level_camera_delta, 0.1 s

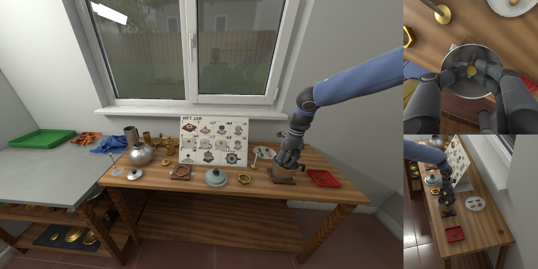R 431 483 538, 0 100 -1, 92 0 40, 18, tips 0 -21 176, 15 18 178, -15 19 178. Base. Camera 577, 0 49 87, 100 0 0

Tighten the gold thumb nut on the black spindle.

R500501501500541500483t500513495i500492497m500491496 B500500500
